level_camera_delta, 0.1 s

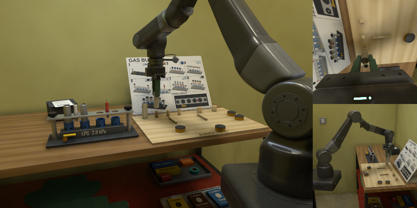R -3 205 1024, 0 100 0, 31 0 -95, 23. Base. Camera 325, 0 24 97, 100 1 0

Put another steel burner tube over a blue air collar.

R491479486500500500477 B500500500
